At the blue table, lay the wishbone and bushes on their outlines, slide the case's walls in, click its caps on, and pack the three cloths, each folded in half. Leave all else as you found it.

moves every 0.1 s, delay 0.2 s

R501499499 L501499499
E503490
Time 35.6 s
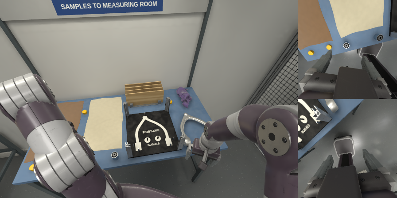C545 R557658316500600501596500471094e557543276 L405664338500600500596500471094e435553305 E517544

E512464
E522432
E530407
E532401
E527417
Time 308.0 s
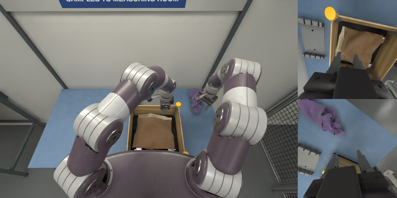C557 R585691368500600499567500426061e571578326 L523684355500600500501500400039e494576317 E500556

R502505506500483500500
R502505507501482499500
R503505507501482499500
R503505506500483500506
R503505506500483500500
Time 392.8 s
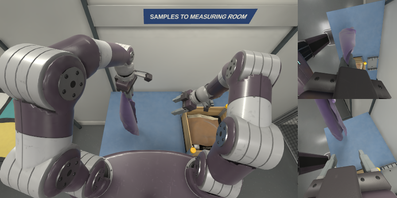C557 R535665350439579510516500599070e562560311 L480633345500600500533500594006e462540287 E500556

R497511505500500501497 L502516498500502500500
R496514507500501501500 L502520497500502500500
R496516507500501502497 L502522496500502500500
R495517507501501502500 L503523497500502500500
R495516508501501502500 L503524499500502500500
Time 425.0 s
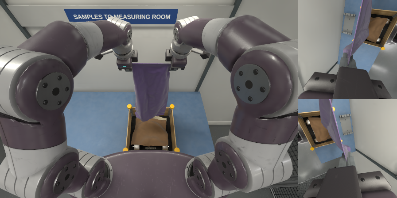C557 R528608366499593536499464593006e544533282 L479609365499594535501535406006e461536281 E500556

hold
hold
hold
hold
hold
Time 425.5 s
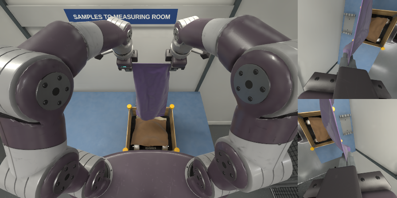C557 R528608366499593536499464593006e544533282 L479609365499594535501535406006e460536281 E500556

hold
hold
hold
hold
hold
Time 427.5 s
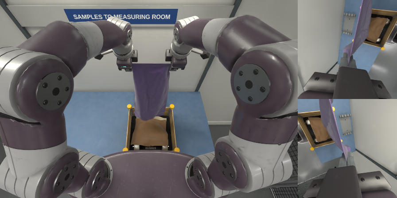C557 R528608366499593536499464593006e544533282 L479609365499594535501535406006e460536281 E500556

hold
hold
hold
hold
hold
hold
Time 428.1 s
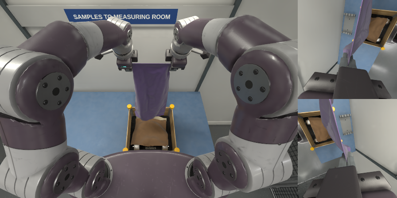C557 R528608366499593536499464593006e544533282 L479609365499594535501535406006e460536281 E500556

hold
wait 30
R500501500 L500501499
R501503501 L501503500
R502508502 L502507502
R502512504499500500500 L503511505499500500500
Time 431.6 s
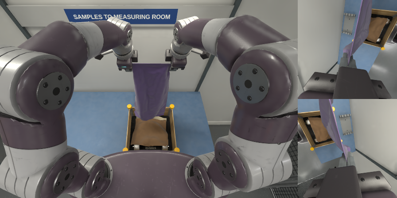C557 R527608367499593536499464593006e544533282 L479610365499594535501535406006e460536281 E500556

R502515506 L503515506
R503516507499500500500 L504517507499500500500
R503518507499500500500 L504518507
R502517507499500500500 L504517507499501500500
R502516507 L503516507
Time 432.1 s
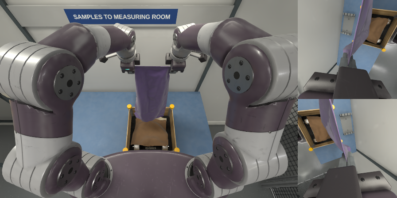C557 R529616370499594534499466594006e543535287 L481617369499594534502534406006e462538286 E500556

R502515508 L502514508
R501513510500500500500 L501513510
R500511512 L501512512
R500510513 L501510514
R500510514 L500509514
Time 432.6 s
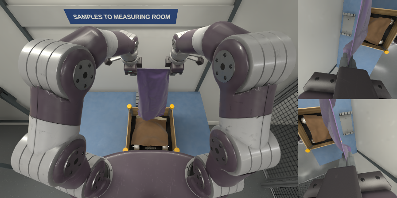C557 R529625375499594533499467594006e542539295 L482626374499594533501533406006e464542294 E500556

R500509514 L500509514
R500509514 L500509514
R500509512500500500500 L500509512500500500500
R500510510 L499510510
R500511507499500500500 L500511507499500499500
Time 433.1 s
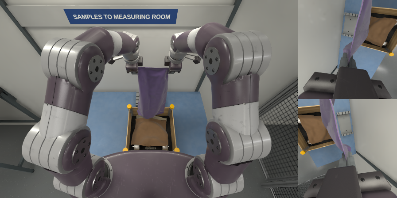C557 R530630383499595532499467595006e541543303 L483631382499595533501533405006e466546302 E500556

R500511504 L500511503
R500512500499500500500 L500511500499500500500
R500512497498500500500 L500512498498500500500
R500511494498500500500 L500512495498500500500
R500511492498500500500 L499512492498500500500
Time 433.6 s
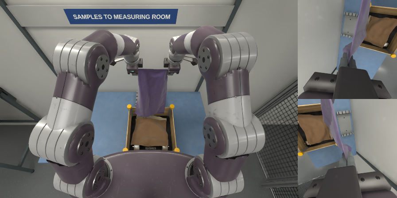C557 R529637386499595530499470595006e541548309 L483638385499595530501530405006e467550307 E500556

R499511489497500500500 L500511488497500500500
R499510486496500500500 L500510486497500500500
R500510484496500500500 L500509485497501500500
R500510483497500500500 L500510484496501500500
R500510483497500500500 L500510483496500500500
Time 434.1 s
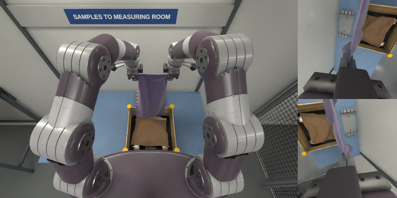C557 R529643382500597525499475597006e540549310 L483644381500597526501526403006e467552308 E500556

R500509484496500500500 L500510483496500500500
R500510483496500500500 L500510483496500500500
R500511483496500500500 L500511483496500500500
R500512482496500500500 L500512483496500500500
R499512482496500500500 L500512483496500500500e502499503
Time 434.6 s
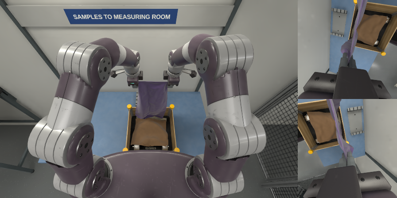C557 R530649374500598519499481598006e540549310 L483650372500598519501519402006e467552308 E500556

R500513482496500500500 L500513482496500500500
R500513482496500500500 L500513482496500500500
R500513482496500500500 L500513482496500500500
R500512482496500500500 L500512481496500500500
R500512481496500500500 L500513481496500500500
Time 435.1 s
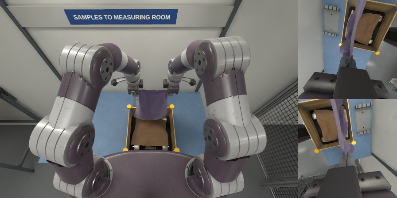C557 R530657365500599512499488599006e539550310 L483658364499599512501512401006e468553308 E500556

R500512482496500500500 L500512482496500500500
R500511484497500500500 L500512484497500500500
R500510486497500500500 L500510486497500500500
R500506490 L500506490
R500503493498500500500 L499503493
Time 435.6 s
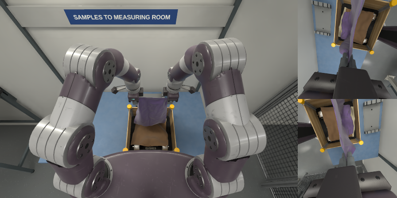C557 R530664357500600505499495600006e539552311 L483665355499600505501505400006e469554309 E500556

R500501496 L499501496499500499500
hold
hold
hold
hold
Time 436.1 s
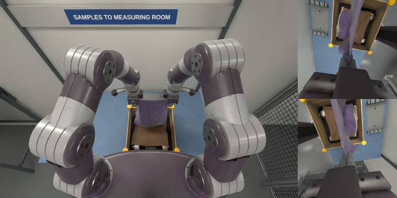C557 R530666354500600503499497600006e539553312 L483667353500600503501503400006e469555309 E500556

hold
hold
hold
hold
hold
hold
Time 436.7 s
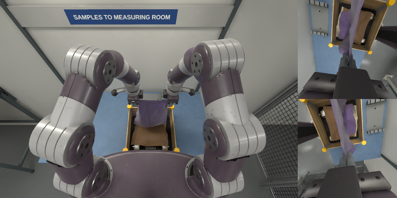C557 R530666354500600503499497600006e539553312 L483667353500600503501503400006e469555309 E500556

hold
hold
hold
hold
hold
hold
hold
hold
hold
hold
hold
hold
hold
hold
hold
hold
hold
hold
hold
hold
hold
R500499499501500500500
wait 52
R499501497 L500501497
R499503494499500500500 L500503495
R499506491498500500500 L499505491499500500500
R499508488497500500500 L499508488497500500500
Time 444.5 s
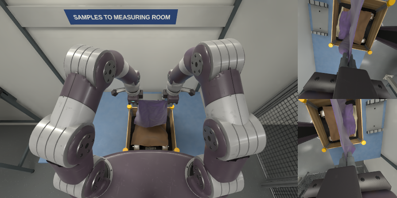C557 R530666354500600504499496600006e538553312 L483667353500600503501503400006e469555309 E500556

R499511485497500500500 L499511486497500500500
R499513483497500500500 L499513484496500500500
R499513482497500500500 L499514482496500500500
R499512483496500500500 L499514482496500500500
R498513483496500500500 L498513483497500500500
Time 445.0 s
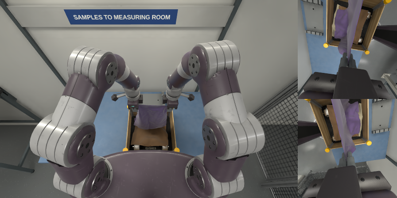C557 R529671348500600499499501600006e538555313 L482672347500600499501499400006e470557310 E500556

R498514482496500500500 L498513483497500500500
R499513483497500500500 L499513483496500500500
R499513482497500500500 L499514482496500500500
R499513483497500500500 L499513482496500500500
R499513482496500500500 L499513482496500500500
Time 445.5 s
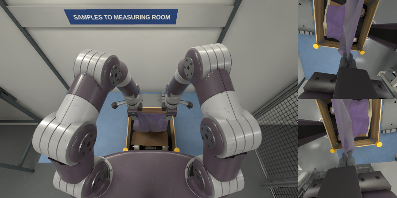C557 R529679340500600492499508600006e536559315 L482680338500600492501492400006e471561312 E500556

R499513483496500500500 L499513483497500500500
R499513483497500500500 L499514483497500500500
R499513483497500500500 L499513483497500500500
R499513482497500500500 L499513483497500500500
R499513483497500500500 L499513483497500500500
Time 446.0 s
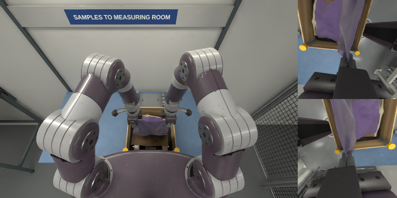C557 R528686331500599486499514599006e534564318 L481688330500599486501486401006e473565314 E500556

R499513483497500500500 L499513483496500500500
R499513483497500501500 L499513483496500499500
R499513484497500501500 L499513484497500499500
R499513486497500500500 L499513486497500500500
R499512490498500500500 L499512490
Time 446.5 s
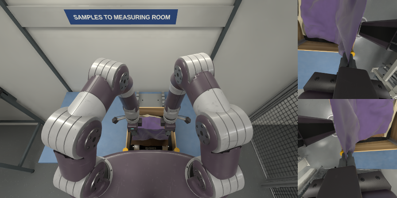C557 R528694323500598480499520598006e532570321 L481695321500598479501479402006e475571316 E500556

R500512494498500500500 L499512494498500500500
R500511499 L500512499
R500511503499501500500 L500512504499500500500
R499511506 L499511507499500500500
R499511510500500500500 L499510509
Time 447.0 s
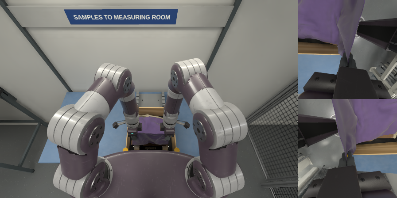C557 R527701319500597476499524597006e530577323 L481702317500597475501475403006e476578319 E500556

R499511512 L499511511
R499511513 L499511513501500500500
R500511514501500500500 L500511515
R500511516502500500500 L500511516
R499511516 L499511516502500500500
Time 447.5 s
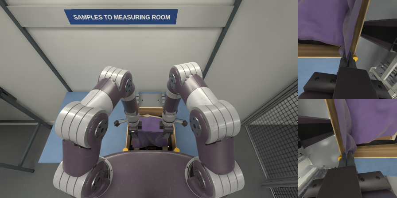C557 R527707324500597475499525597006e530583327 L480708323500597475501475403006e475585323 E500556

R499511516 L499510516
R499511517502500500500 L499511516
R500511517 L499511517501500500500
R500511517502500500500 L500511517502500500500
R499511517 L500511517
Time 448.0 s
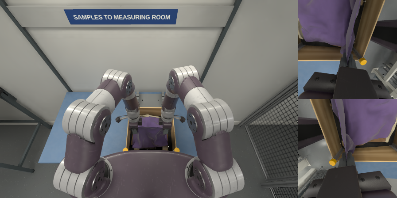C557 R527714333500597476499524597006e531590331 L480715332500597476501476403006e474592327 E500556

R499511516 L499511517502500500500
R499511516502500500500 L499511516
R500511516 L499511516502500500500
R500511516502500500500 L500511516502500500500
R500511516503500500500 L500511515503500500500
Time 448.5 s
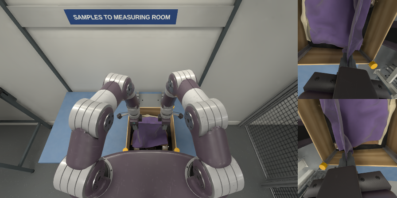C557 R526720343500598478499522598006e532598333 L479721341500598478501478402006e473599330 E500556

R499511514503500500500 L500511515503500500500
R499511513503500500500 L499511514503500500500
R500512513503500500500 L499511514503500500500
R500512513504500500500 L500512513504500500500
R500511514504500500500 L500512514504500500500
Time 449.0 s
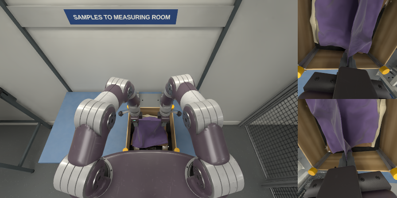C557 R526726351500598482499518598006e532606335 L479727350500598482501482402006e472607332 E500556

R500511514504500500500 L500511514503500500500
R500511514503500500500 L500511513503500500500
R499511514503500500500 L500511513503500500500
R499512514503500501500 L499512514503500500500
R500512513504500501500 L500511514504500500500
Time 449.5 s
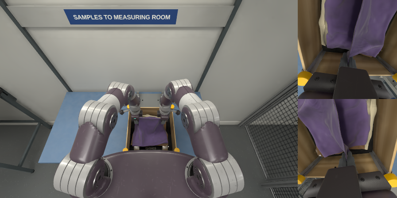C557 R526733359500599487499513599006e533613336 L479734357500599487501487401006e472615333 E500556

R500510512503500500500 L500510512
R500508510503500500500 L500508510503500500500
R500505507 L499506507
R500503504 L500503504502500500500
R500501501 L500501501
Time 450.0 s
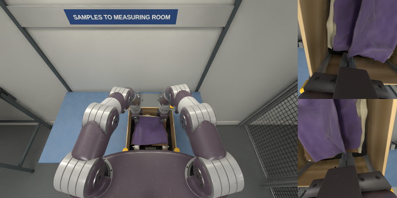C557 R526739366500600492499508600006e533621336 L479740364500600491501491400006e471623333 E500556

hold
R500499499501500500500
hold
hold
hold
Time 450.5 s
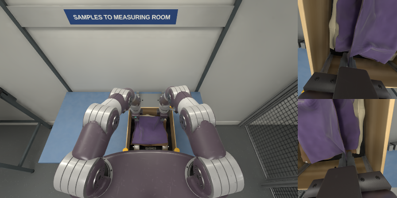C557 R526740367500600493499507600006e533623336 L479741366500600493501493400006e471625333 E500556

hold
hold
hold
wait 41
R500499499500500500530 L500499499500500500530
hold
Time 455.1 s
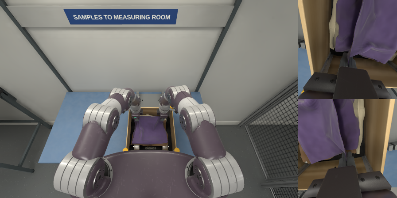C557 R526740367500600494499506600006e533623336 L479741366500600493501493400006e471625333 E500556

hold
hold
hold
hold
R500497499 L500497499
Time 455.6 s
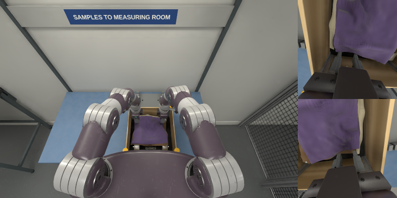C557 R526740367500600493499507600036e533623336 L479741366500600493501493400036e471625333 E500556

R500495499 L500495499
R500492500 L500492500
R500489500500500499503 L500489500500500500503
R501485500 L499485500
R501482500500500500500 L499481500500500500504
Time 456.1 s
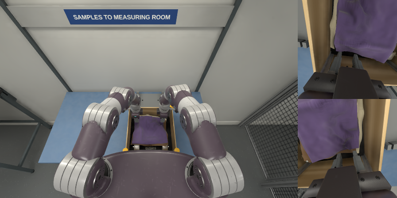C557 R526738368500600494499506600037e533621336 L479739366500600493501493400036e471623334 E500556

R502478499 L498478499
R503475498500500500505 L497476498500500500503
R504472498 L495472497
R505470497500500500503 L494469496
R506468496 L494468496
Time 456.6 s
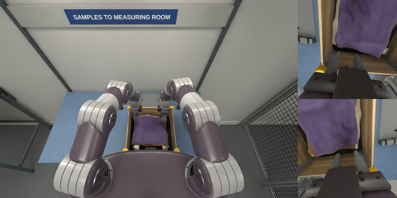C557 R527727368500600494499506600044e534611337 L478728366500600494501494400045e470613334 E500556

R506468496 L494468496500500500505
R506470497499500500500 L494470496
R505476497499500500503 L495475496
R503483497 L496483497
R502489498 L497489498
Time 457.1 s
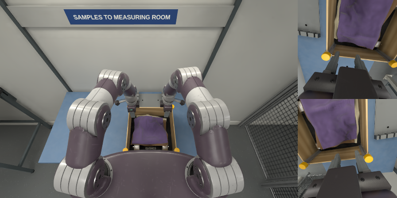C557 R530711367500600494499506600050e536595335 L475713365500600494501494400050e468596333 E500556

hold
R500498499
hold
hold
R502497497 L498497498500500500503
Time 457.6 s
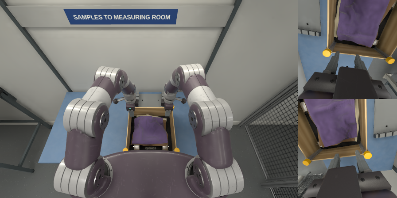C557 R531708366500600493499507600050e537591334 L474709364500600494501494400050e467592332 E500556

R505494496500500500506 L495494496500500500506
R510489493501500500500 L490488493
R514484490501500500506 L486483490501500500507
R519479486501500500500 L481478487
R522476484501500500507 L478476485501500500506
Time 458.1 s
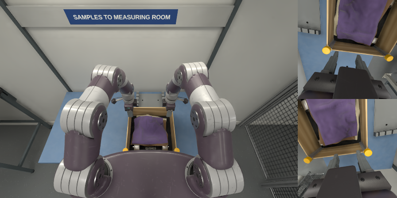C557 R534705364500600494499506600062e538588333 L471706363500600494501494400063e466589331 E500556

R523475484 L477474485501500500500
R523475484501500499506 L477474484501500500507
R523475485 L476474485501500500500
R523475485501500500507 L476475485501500500506
R523475484501500500500 L477474485
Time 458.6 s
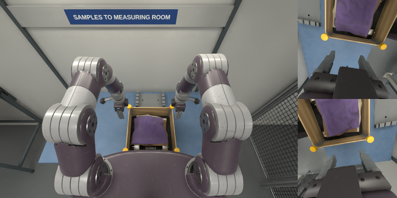C557 R545692357500600497499503600075e546574328 L459693356500600497501497400076e458575325 E500556

R524475484501500500506 L477473484501500501506
R523475484 L476473484
R523475485501500499505 L477475485501500500505e487483477
R520478487e506490485 L479478487e489485480
R517481488e508488482 L483481489
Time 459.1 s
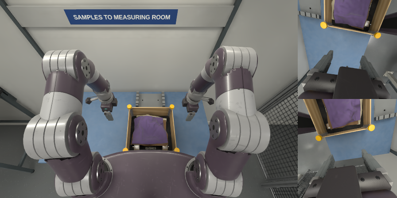C557 R558679349499600499499501600093e554562319 L447679348500600499501499400093e450562315 E500556

R512486492500500500500e506491488 L488486493
R507492495e504495493 L492492495
R504496498500500500500e502498498 L496495498
Re501500499
R500499499
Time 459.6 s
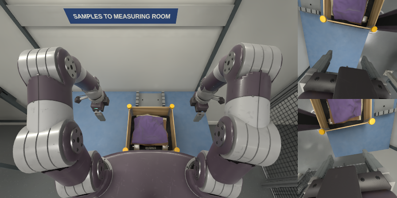C557 R565671346500600500499500600093e558554311 L440671345500600500501500400093e446555308 E500556

hold
hold
hold
hold
hold
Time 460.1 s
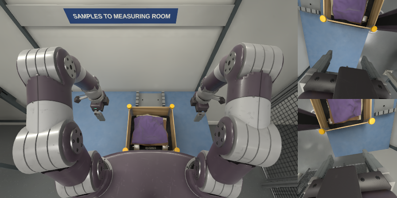C557 R565671346500600500499500600093e558554310 L440671344500600499501499400093e446555307 E500556

hold
hold
hold
hold
hold
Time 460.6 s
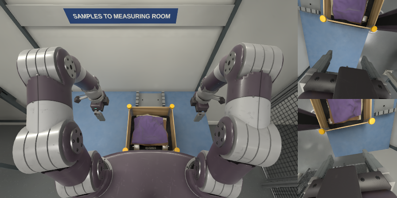C557 R565671346500600500499500600093e558554310 L440671344500600499501499400093e446555307 E500556

hold
hold
hold
hold
hold
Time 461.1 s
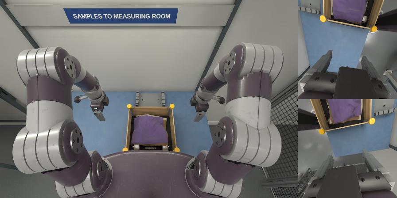C557 R565671346500600500499500600093e558554310 L440671344500600499501499400093e446555307 E500556

done
